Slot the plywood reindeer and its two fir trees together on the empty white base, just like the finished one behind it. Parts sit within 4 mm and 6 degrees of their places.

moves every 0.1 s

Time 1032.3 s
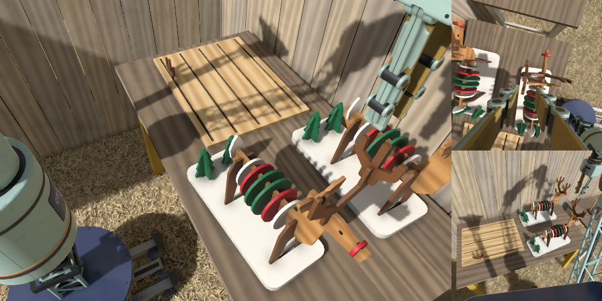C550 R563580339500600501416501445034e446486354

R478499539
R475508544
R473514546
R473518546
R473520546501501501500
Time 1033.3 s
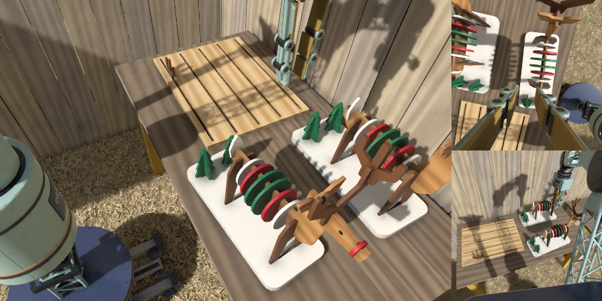C550 R534597387500600499415499447034e424473375

R473521545502501500500
R474521545
R474521545502501501497
R474521546501501501497
R474521545
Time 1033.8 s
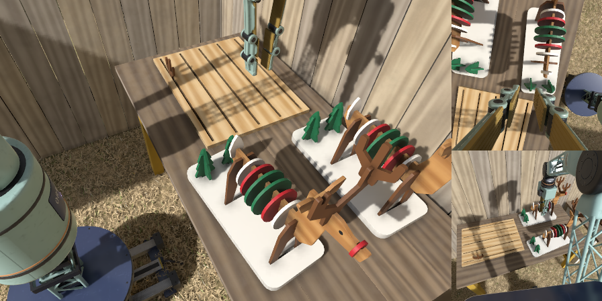C550 R519609411500600499414500449031e418471384

R473521545
R474522545502501501500
R474522545
R474521545
R474521545502501501500
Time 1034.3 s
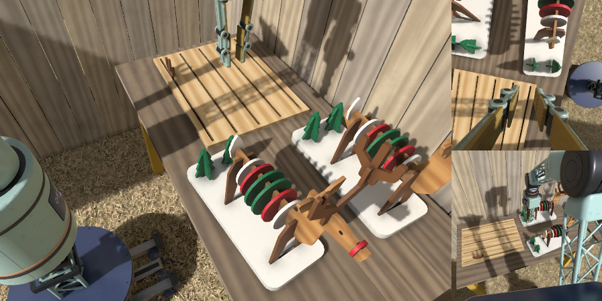C550 R505620435500600499413499450031e415471394

R474522545
R475521545
R474521545501501500500
R474521546
R474522545
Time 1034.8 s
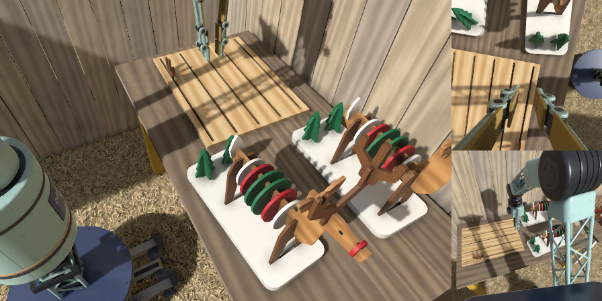C550 R492630456500600498412500452031e413473407

R475522545502501501500
R474521546
R474521546
R474522545
R475522546502501501500
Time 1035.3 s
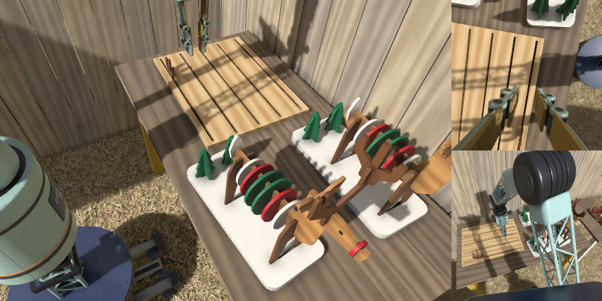C550 R478642480500600498412499453031e413478422

R474521545
R474521546
R474522546502500500500
R475522546502501500500
R474522545
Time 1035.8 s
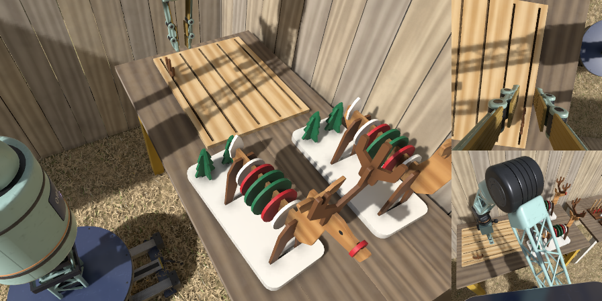C550 R464653503500600498411499454031e411485440

R475522546
R475524546
R476527544
R477530541502501500500
R480533536
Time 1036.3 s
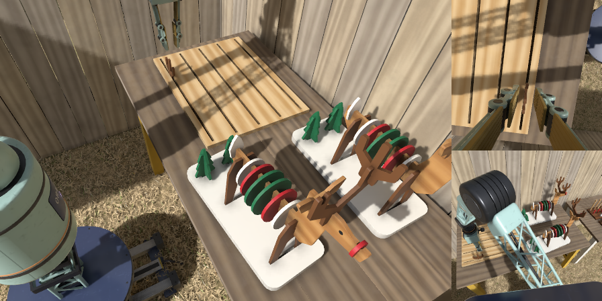C550 R449668528500600498411500455031e408496459

R484534530
R490532521
R494529513
R498521505
R500514502
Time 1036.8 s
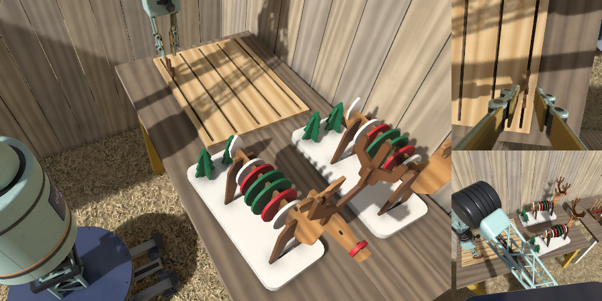C550 R444683536500600499411500455031e408506471

R501507500
hold
hold
hold
R500507500
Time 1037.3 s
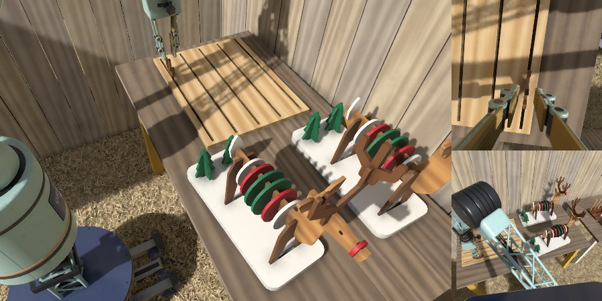C550 R445684536500600500411500455031e409507471

R500514500
R500524501
R500526500
R500524500
R500516500
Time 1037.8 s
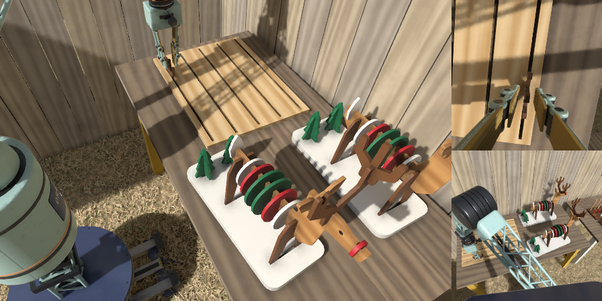C550 R445695536500600500411500455031e412514476

R500507500
hold
hold
R500500500500500500469
hold
hold
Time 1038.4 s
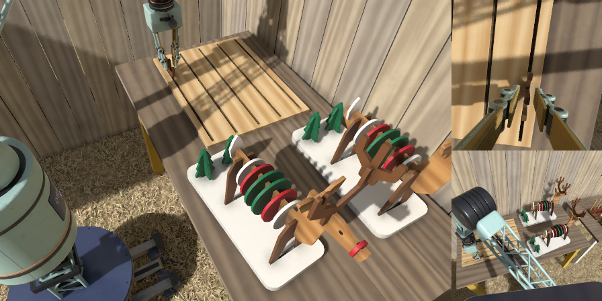C550 R445697536500600500411500455026e412515477

hold
hold
hold
hold
hold
R500499500
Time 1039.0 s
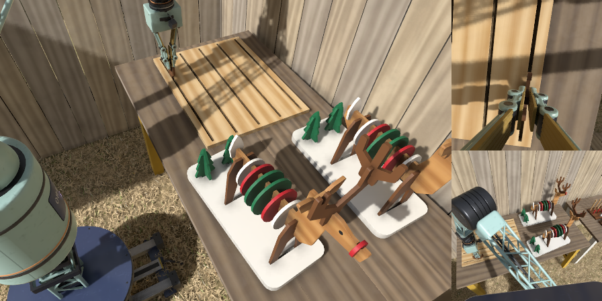C550 R445697536500600500411500455007e412515477

R500495500
R500490500
R500486500
R500485499
R500487499
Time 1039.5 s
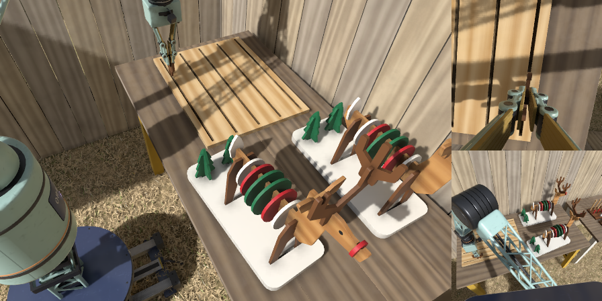C550 R445691536500600500411500455007e411511475

R500491500
R500496501
hold
hold
hold
R500492499
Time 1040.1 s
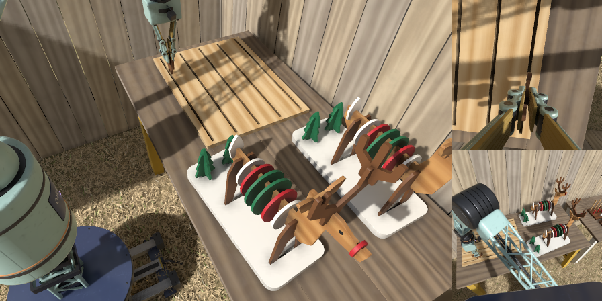C550 R445689536500600500411500455007e410510474

R501483498
R503474493
R505469488
R509464479
R513463470
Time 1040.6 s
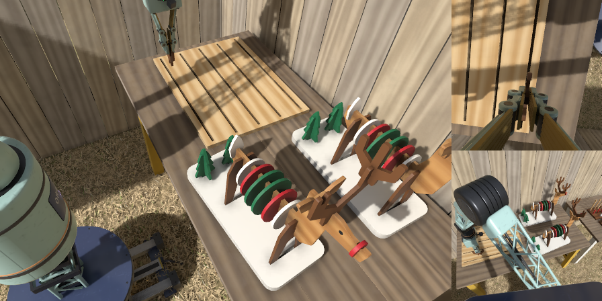C550 R448673529501600501411501455007e408501464

R517466463
R518469459499499501500
R520472456
R520475453498499500500
R521477452
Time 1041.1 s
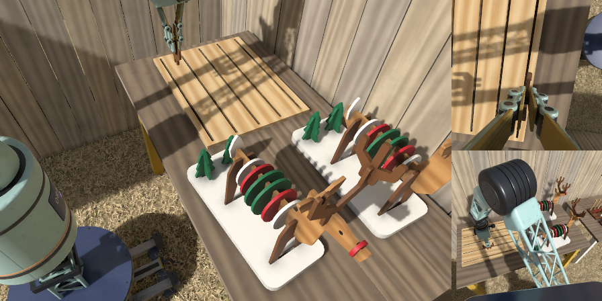C550 R458658507500600502411501454007e409487444

R521478453
R521479453497499500500
R521479453
R521479452
R521479452
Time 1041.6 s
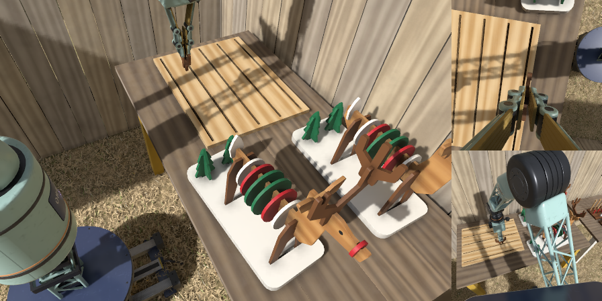C550 R469647482500600501412500453007e410478426

R521479452497499500500
R521479452
R521479452
R521479453498499499500
R521479452
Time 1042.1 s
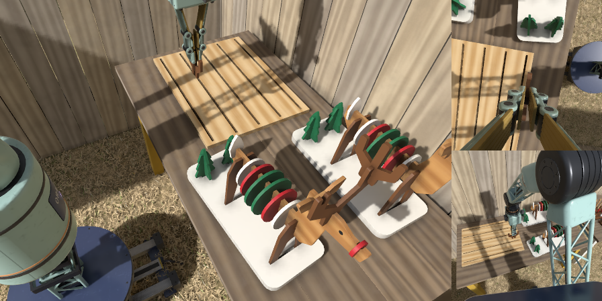C550 R480635457499600501412500452007e409472408

R521479452497499500500
R522479452
R522479453497499500500
R521478452
R521479452
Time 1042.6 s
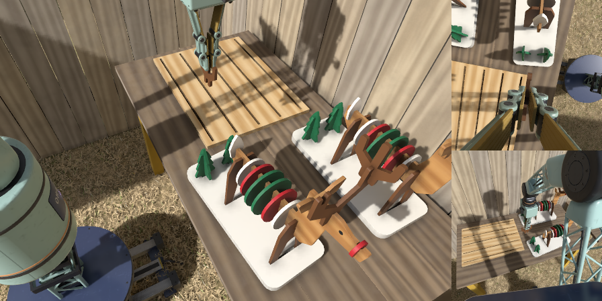C550 R491624432499600500413499451007e407468394

R522479452497499500500
R522479452
R522479453
R521479452498499500500
R521479452
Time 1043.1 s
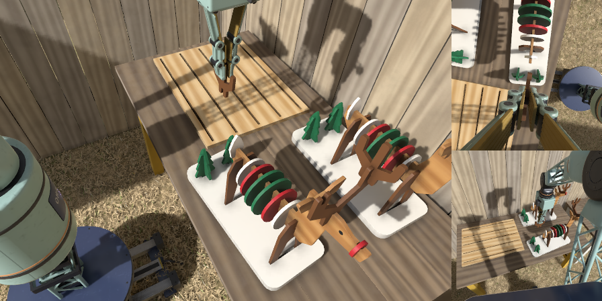C550 R502613408498600500414498449007e406466383

R522479452
R522479452
R522479452497499500500
R522479452
R522479453
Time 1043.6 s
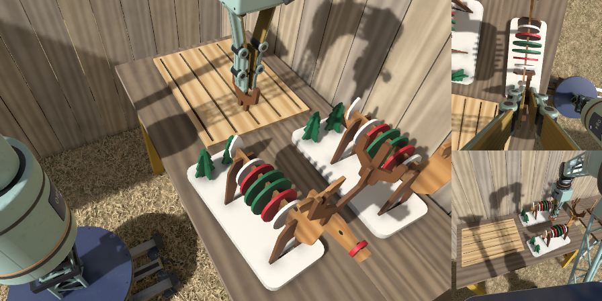C550 R512602385498600499415498448007e408466374

R522479452498499500500
R522479452
R522479452
R521480452498499500500
R522479451
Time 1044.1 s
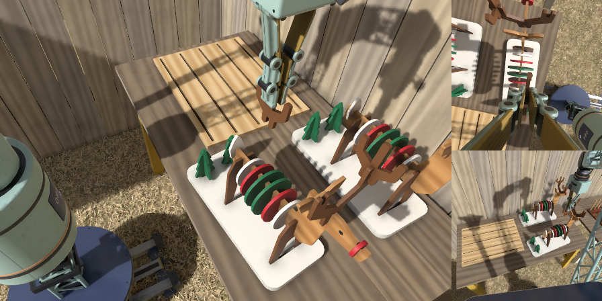C550 R524590358497600499416497446007e414468365

R522479451
R522480452
R522481452498499500500
R522485451
R522489452
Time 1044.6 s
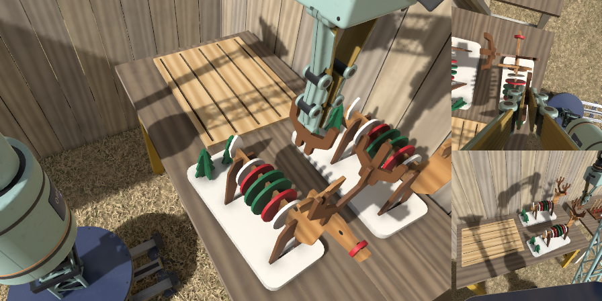C550 R535580333497600499416497446007e423473356

R519497458498500500500
R516505465
R512514475
R508519484
R504518493
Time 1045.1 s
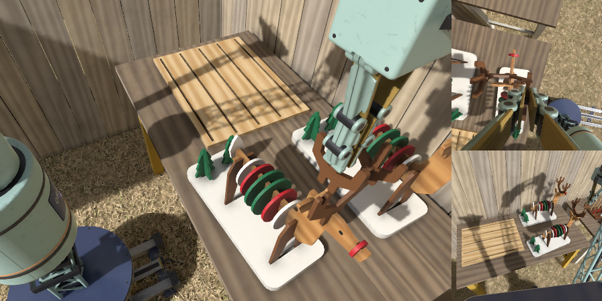C550 R541583320496600498416496446007e432478348

R502514497
R500507500
R500502500500500500500
hold
hold
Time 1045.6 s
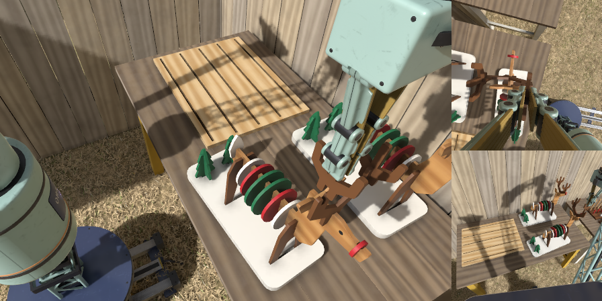C550 R542587319496600497416496446007e432479348

R501503500
R501506500
R500510500
R499511500
R499514500
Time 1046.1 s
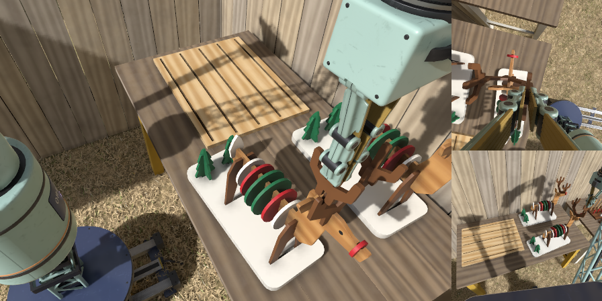C550 R542592319496600497416495446007e433479348

R499517500
R500517500
R499514500
R499510499
R499507499500500499500
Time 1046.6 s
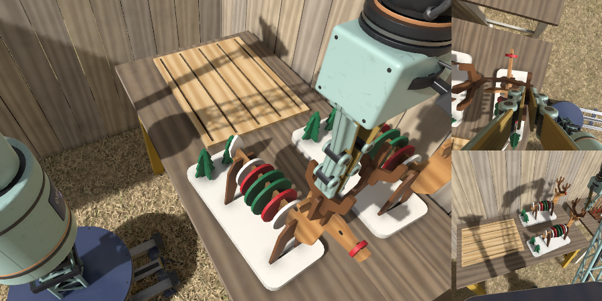C550 R541599319496600497416495446007e435480348

R498505499
R497503498501500498500
R496501498502500497500
R496500498502500497500
R497501498501500497500
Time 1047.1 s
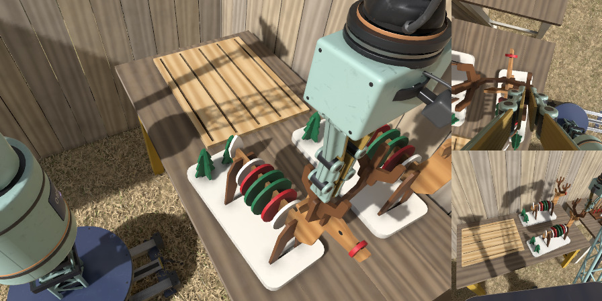C550 R540600318500600500416500446007e431478347

R498501499
hold
hold
hold
R500500499501500500527
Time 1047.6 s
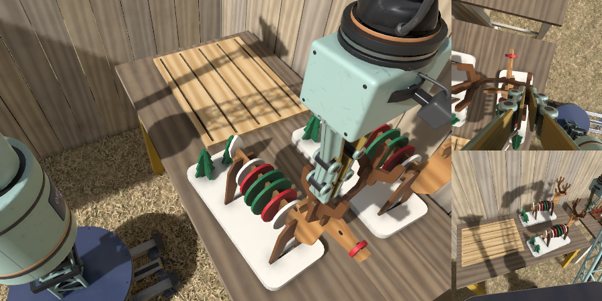C550 R539600318501600500416501446007e430478347

hold
hold
hold
hold
hold
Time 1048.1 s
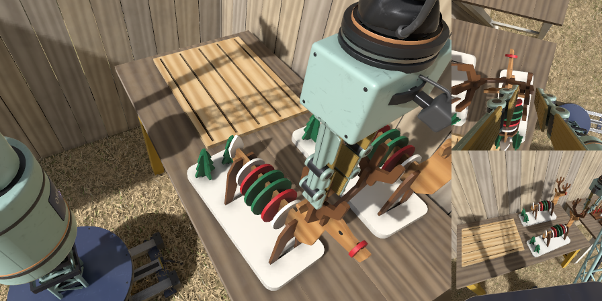C550 R539600317501600501416502446034e430478346

R500498501
R499493500
R499487500
R500480500
R500478500
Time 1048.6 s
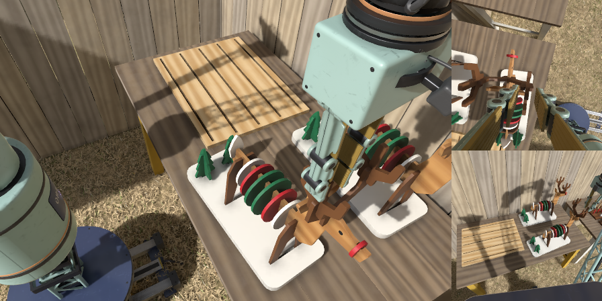C550 R539594318502600501416502446034e429477347

R500478500
R497479500
R493478502
R485475504500500501514
R478471505
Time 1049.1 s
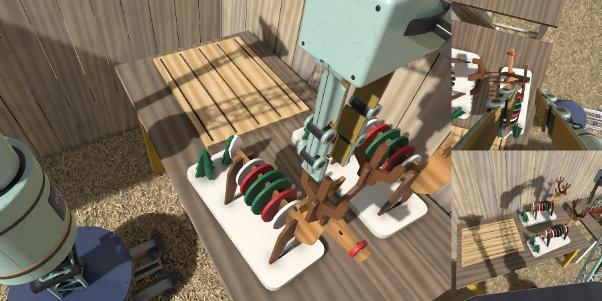C550 R535582319501600500416501446042e423474348

R473467507500500500540
R471465507500500500532
R472468507
R474475507
R477484506
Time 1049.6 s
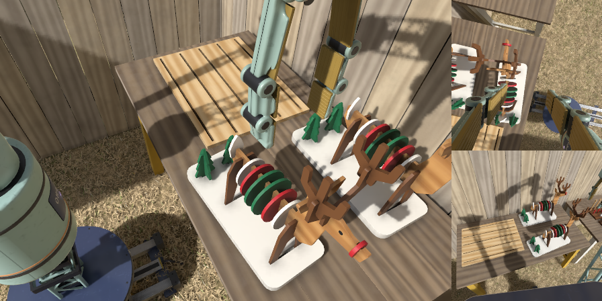C550 R520566322503600500416502446080e406466353

R481495505
R486506503
R491516502
R496518501
R498515501
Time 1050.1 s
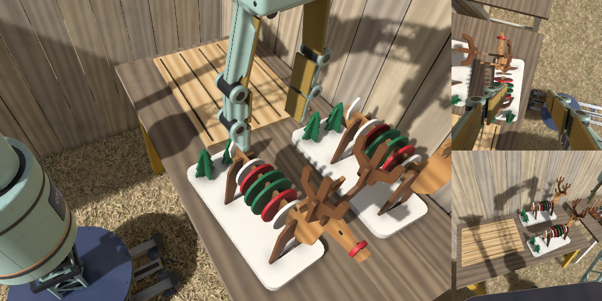C550 R515571323502600500416502446080e401464354

R499508501
R500503500
hold
hold
hold
